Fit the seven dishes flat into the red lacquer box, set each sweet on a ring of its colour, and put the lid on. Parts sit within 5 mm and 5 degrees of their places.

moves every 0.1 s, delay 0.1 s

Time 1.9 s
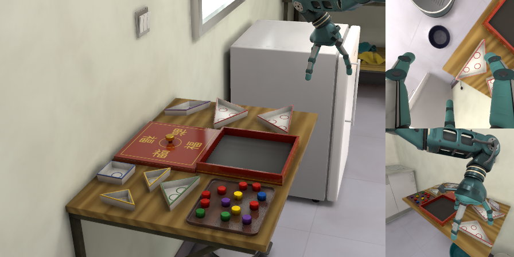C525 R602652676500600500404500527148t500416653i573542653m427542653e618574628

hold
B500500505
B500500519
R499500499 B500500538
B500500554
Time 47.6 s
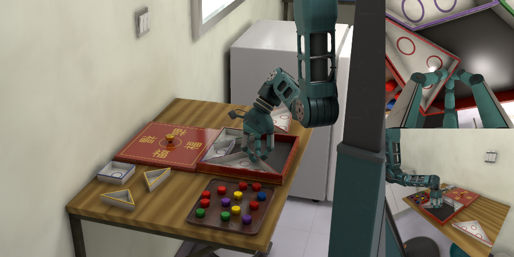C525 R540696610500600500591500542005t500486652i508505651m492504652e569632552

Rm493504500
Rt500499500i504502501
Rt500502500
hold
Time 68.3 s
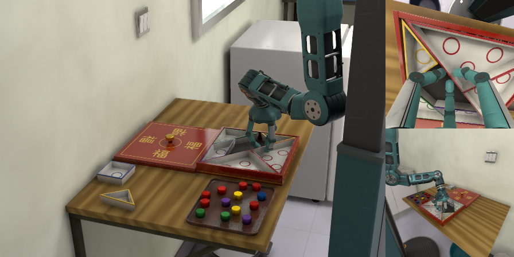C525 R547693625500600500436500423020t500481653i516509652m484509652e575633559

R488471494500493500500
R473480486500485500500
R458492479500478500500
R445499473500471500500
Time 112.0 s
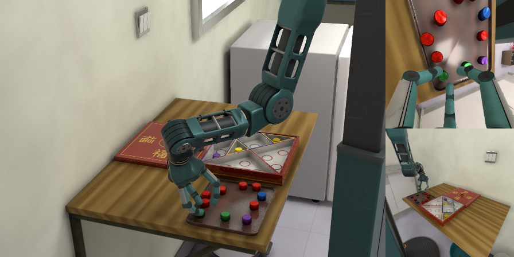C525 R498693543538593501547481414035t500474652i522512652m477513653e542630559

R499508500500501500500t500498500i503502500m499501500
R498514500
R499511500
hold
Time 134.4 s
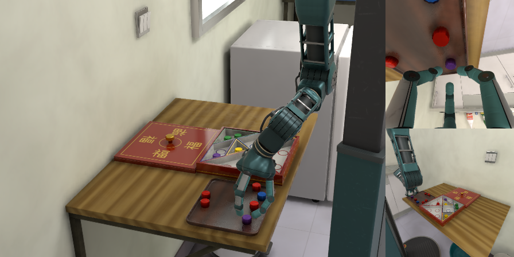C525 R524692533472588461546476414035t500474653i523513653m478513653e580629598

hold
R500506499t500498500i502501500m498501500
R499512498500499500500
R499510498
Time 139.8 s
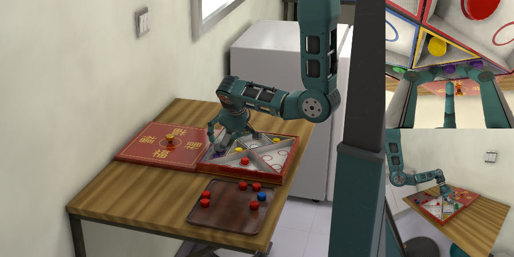C525 R511693628461588528415476454033t500474653i522513653m479512652e574634567

R499484488499493499500
R497487474498485496500
R496493455497474493500
R497497439496465490500
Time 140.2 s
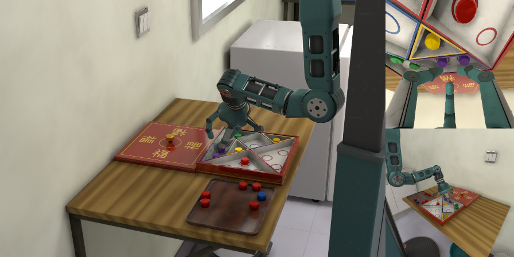C525 R511687621460589521421478443034t500474653i522513653m479512652e576634566

R502500429497459489500
R506500427499457488500
R512500428500456487500
R516500431502457487500
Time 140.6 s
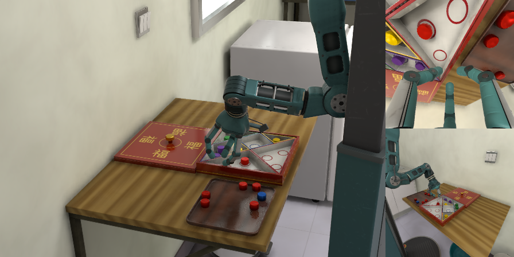C525 R512687591471596499462487408034t500474653i522513653m479512652e587632569

R520501435503458489500
R522501440504459490500
R526500444505460490500
R527501447507460491500
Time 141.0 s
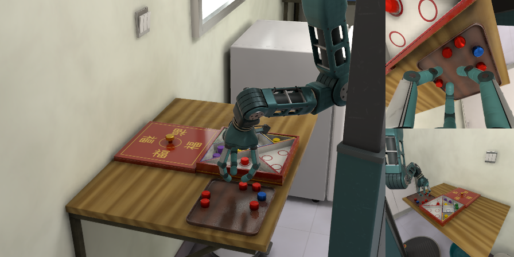C525 R522687566490599493518495402034t500474653i522513653m479512652e589630584

R524509458506467493500
R517518472505476496500
R510524485502487497500
R504524494
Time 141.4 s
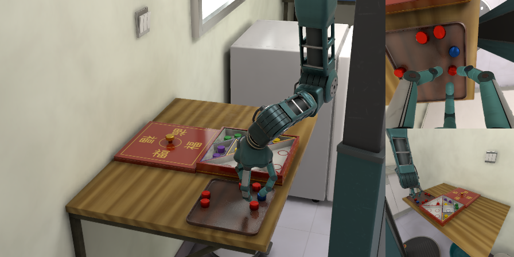C525 R531691551499600501556501417034t500474653i522513653m479512652e578631591

R501517499
R500509500
hold
hold
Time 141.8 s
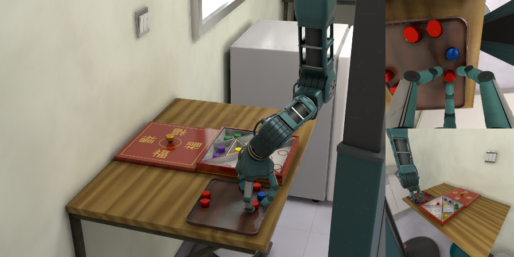C525 R531698550500600500558500418034t500474653i522513653m479512652e577632590

hold
R499501499
R499502499
hold
hold
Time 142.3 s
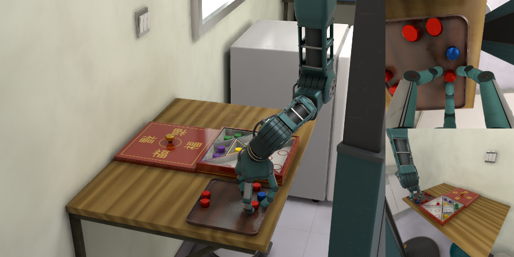C525 R531698550500600500558500418034t500474653i522513653m479512652e577632590

hold
Rt500506500i495497500m503498501
hold
Rt500506500m504498501
Rt500506500i495497500m505497500
Rt500506500i495497500m505497500
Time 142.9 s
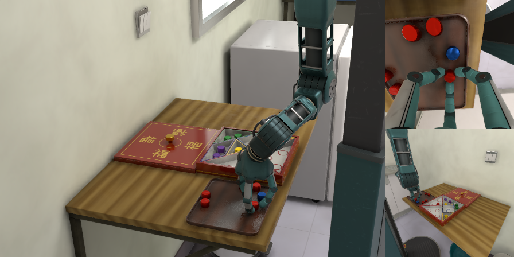C525 R531698550500600500558500418025t500480653i518510653m481511653e577632590

Rt500502499i499499499m502499499
Rt500504498i495497497m506497497
Rt500508495i490494494m510494494
R500496499t500508496
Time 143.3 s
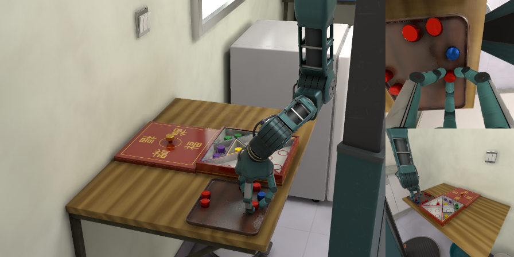C525 R531698550500600500558500418022t500482653i517510653m483510653e577632590

R500487499i491495496
R499477502m509495496
R499471505500502501500
R496474516500509501500
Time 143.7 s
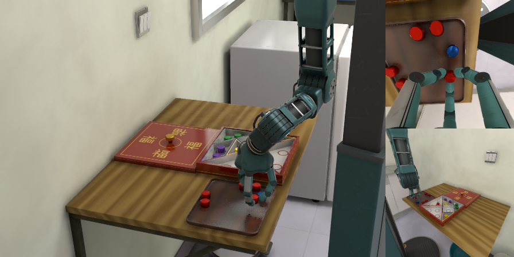C525 R531692550500600500558500418020t500482652i516509652m484509652e577632591

R491485531500517500500
R487495546500524499500
R484500554501529500500
R483500558501531500500
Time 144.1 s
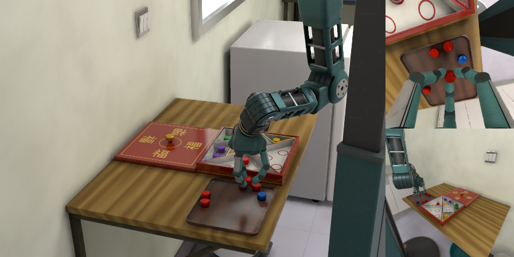C525 R527686564501600499535499406020t500482652i516509652m484509652e584631589

R483500559501531500500
R483500559501531501500
R483501557501530501500
R484502552501528500500
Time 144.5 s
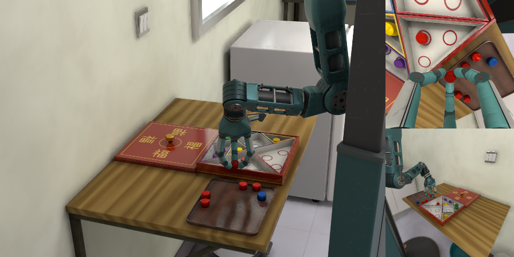C525 R520686588500600499491499400020t500482652i516509652m484509652e586632574

R488507538502520500500
R493513522502511500500
R497518509
R500519502
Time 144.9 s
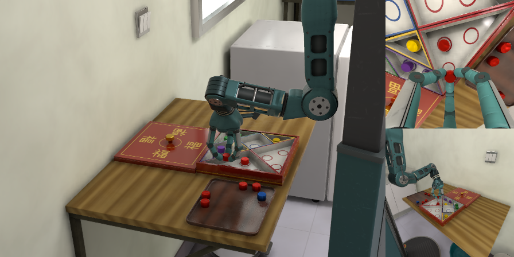C525 R516690601500600500467500406020t500482652i516509652m484509652e575634570

R500514500
R500507500
R499502500500501500500
hold
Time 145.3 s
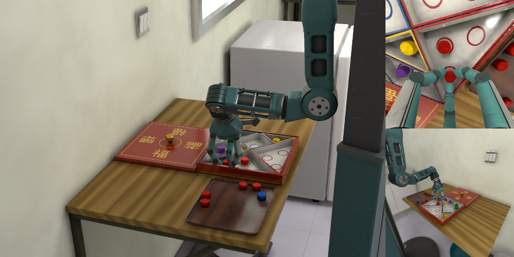C525 R516695602500600500467500406020t500482652i516509652m484509652e574634570

hold
Rt500506497m508496496
R501502500t500503499i496497498m504498498
R501503501t500499500i501500500m500500501
R501503501m499500500
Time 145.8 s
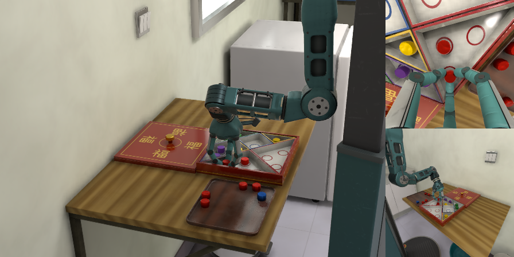C525 R516695601500600500466500406021t500482652i516509652m483510653e574634570

Rt500499500i501501500m499501500
Rt500498500i502501500m498501500
Rt500497500i502501500m497502500
Ri502501500
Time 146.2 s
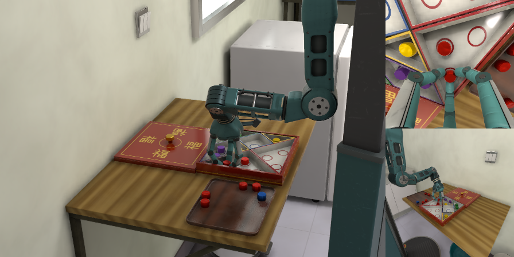C525 R516695602500600500466500406024t500480653i518511653m482510653e574634570

Rm496502500
R499499499
R499492499m496503501
R499484499
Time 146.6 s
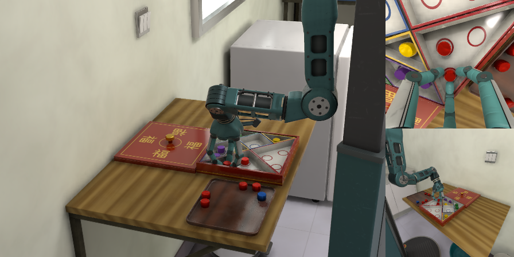C525 R516695602500600500466500406029t500478653i520512653m480511652e574634570

R498479496500498500500m499501501
R496479489500495500500m501499500
R491487475500488500500
R485495460500480500500
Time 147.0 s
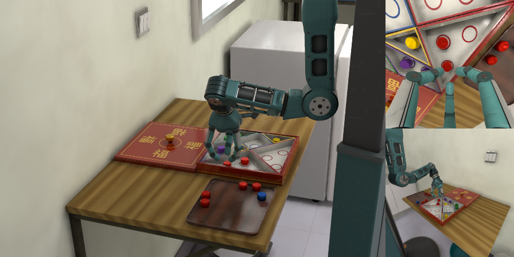C525 R515687598500600500471500404030t500478653i520512653m479512653e575634570

R480500448500474500500
R478501441500472500500
R477501438499470499500
R477501439499471500500
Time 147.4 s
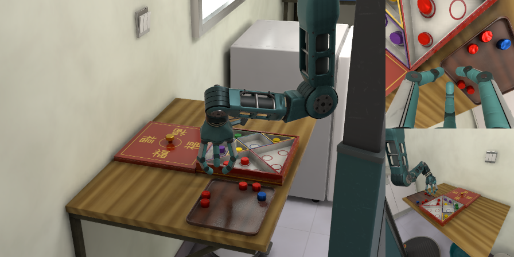C525 R507687577500600501507501400030t500478653i520512653m479512653e573634574

R479506447499474500500
R484511457499479500500
R490516473499487500500
R495517487499494500500
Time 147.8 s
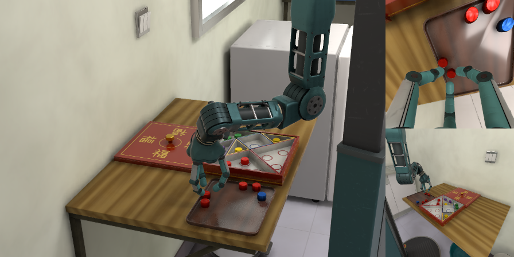C525 R500690557500600501540501408030t500478653i520512653m479512653e565634572

R498512496499498500500
hold
hold
hold
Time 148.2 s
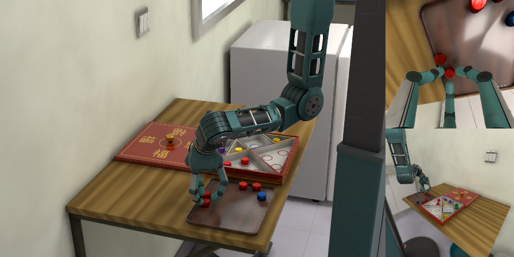C525 R499694555500600501543500410030t500478653i520512653m479512653e563634571

R499507500t500497500i502501500m499501500
R499513500
R499511501
hold
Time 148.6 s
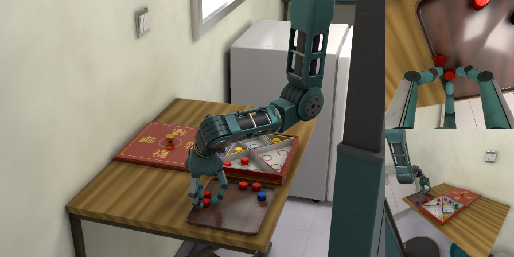C525 R499697555500600501543500410033t500476653i522512653m479512653e563634571

hold
hold
Rt500504500i495497499m505497499
hold
Rt500504501i495497500m505497500
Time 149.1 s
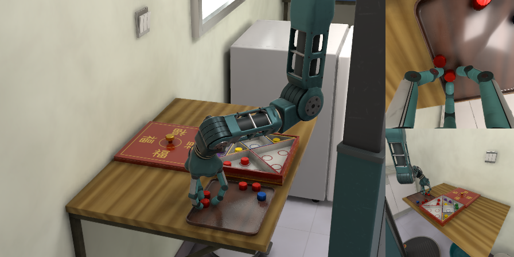C525 R499697555500600501543501410029t500478652i520512653m480511653e563634571

Rt500505500i496498500m504498500
Rt500505500i501500500m501499500
Rt500502499i498499499m503498499
Rt500505497i493496496m507496496
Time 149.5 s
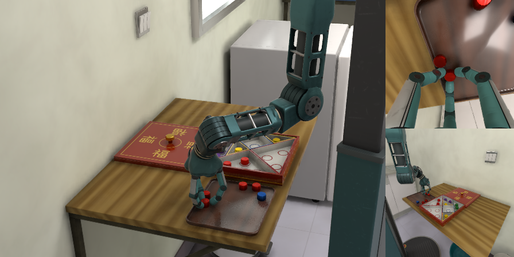C525 R499697555500600501543500410023t500482653i518510653m483510653e563634571

Rt500506496i490494495m510494495
R500494500t500505498i492496497m508496496
R500485500
R501477503499502500500
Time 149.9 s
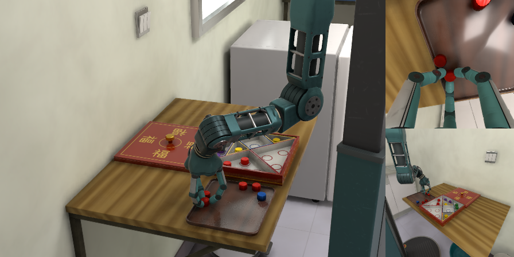C525 R498696555500600500543500410021t500482652i517510652m484509652e563634571

R504473510500505500500t500505498
R510478525500514500500
R518488543500525500500t500506497i492496496m509496496
R527497558500534500500
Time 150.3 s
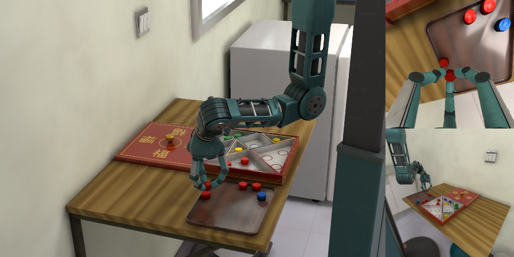C525 R501686562500600500530500405021t500482652i517510652m484509652e565634572

R535500564500539500500
R542501564501541500500
R547500561501542499500
R550500556501542499500
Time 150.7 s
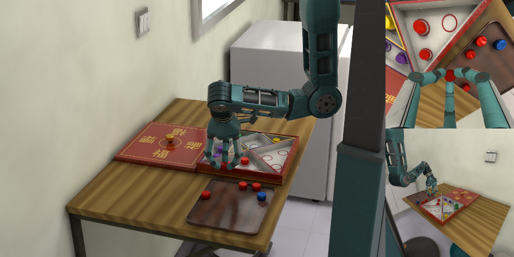C525 R516686587499600499476499403020t500482652i516509652m484509652e576634573

R553500551501542499500
R553501545501541499500
R552501539501540499500
R544503529501533499500
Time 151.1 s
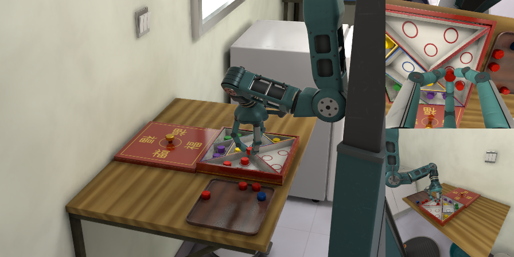C525 R537686607499600499426499433020t500482652i516509652m484509652e581633564

R530508519501523499500
R516514510501512499500
R506520504501505499500
R502518501
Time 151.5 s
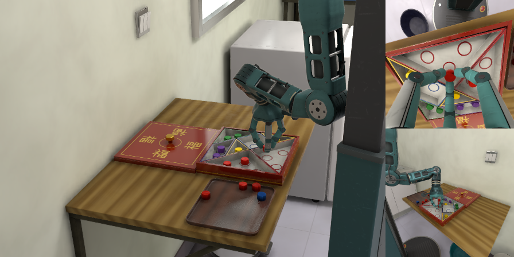C525 R548690615500600499410499457020t500482652i516509652m484509652e578633559

R500512500t500505498i492497497m509496496
R499505501i492497497m509496496
Ri492497497m509496496
R500500500i491497497m509496496
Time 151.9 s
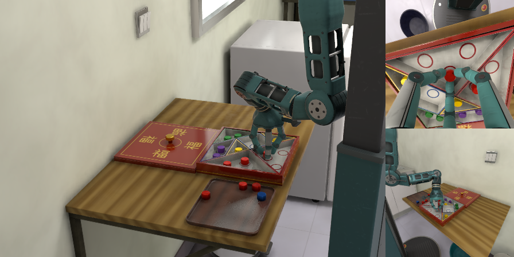C525 R548694615500600500410500457021t500482652i516509652m484509652e577633559

Ri491497496m509496496
Ri491497496m509496496
R500501500t500503499i496498498m505498498
R500502501t500501500i500500501m501500500
R501502501t500499500i501501500m499500500
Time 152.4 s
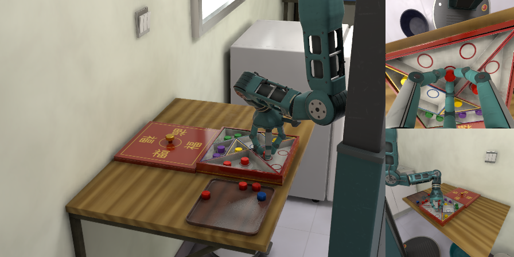C525 R548695615500600500410500457021t500482652i517510652m483510652e577633559

Rt500498500i501501500m498501500
R500501500t500498499i502501499
Rt500498500m498501500
R500501500500500500500m498501500
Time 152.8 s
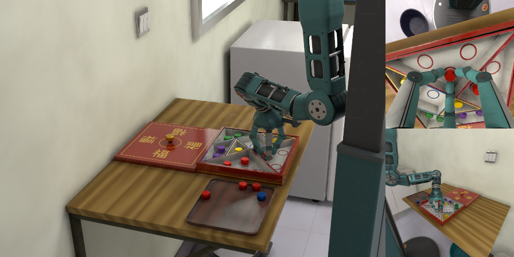C525 R548695615500600500410500457025t500480652i519511652m483510652e577633559

Rt500499500m497502500
R500500500
R499496501t500497500i502501500m494504501
R499488501t500496500m493504501
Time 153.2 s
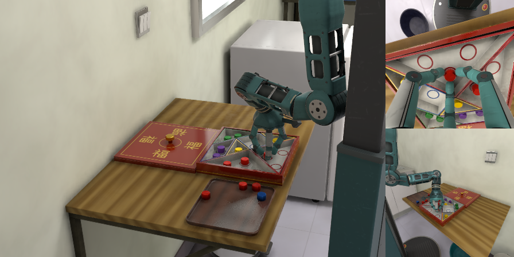C525 R548695615500600500410500457027t500478652i519511652m481511652e578633559

R498481499500498500500i502501500m496502500
R495478495499495500500m500500501
R487482487498487500500m502499500
R477490476496477500500
